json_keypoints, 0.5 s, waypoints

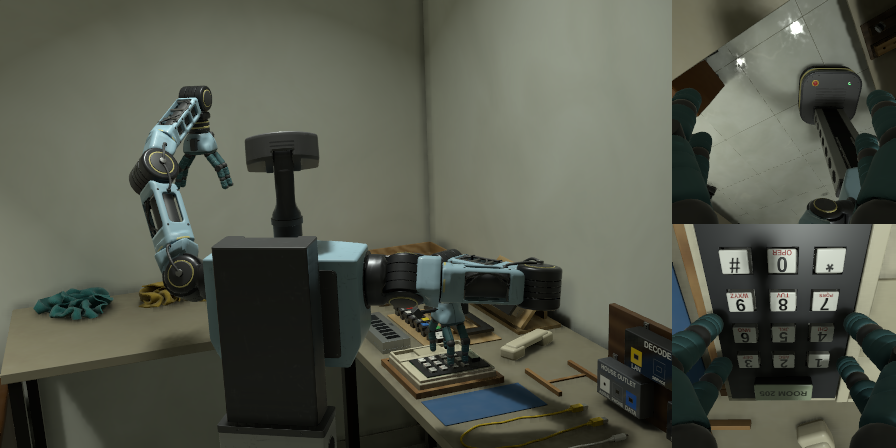R 351 -295 66, 0 0 -100, 86 50 0, 84, tips 19 -50 131, 19 50 131, -19 50 131, -19 -50 131. L 470 346 470, 0 0 -100, 0 -100 0, 112, tips 19 66 131, 19 -66 131, -19 -66 131, -19 66 131. Base. Camera -1552 -482 836, 95 22 -22, 22 -97 -6
{"right": {"points": [351.0, -294.7, 186.2, 305.8, -321.1, 66.4, 395.7, -268.6, 66.1], "thumb": [18.6, -50.4, 131.2], "index": [18.6, 49.9, 131.1], "middle": [-18.6, 49.8, 130.9], "ring": [-18.6, -49.9, 130.8]}, "left": {"points": [470.0, 346.3, 590.1, 469.8, 280.4, 470.2, 469.8, 412.1, 470.1], "thumb": [18.6, 66.1, 131.1], "index": [18.6, -66.1, 131.0], "middle": [-18.6, -66.1, 131.0], "ring": [-18.6, 66.1, 131.0]}, "base": [0.0, 0.0, 0.000]}

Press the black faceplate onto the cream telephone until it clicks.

{"right": {"points": [349.9, -294.5, 164.8, 304.6, -320.9, 44.9, 394.5, -268.4, 44.6], "thumb": [18.6, -50.5, 131.1], "index": [18.6, 50.3, 131.0], "middle": [-18.6, 50.1, 130.9], "ring": [-18.6, -49.6, 130.6]}, "left": {"points": [469.7, 346.5, 590.1, 469.6, 280.6, 470.2, 469.6, 412.3, 470.1]}, "base": [-0.1, 0.0, 0.000]}
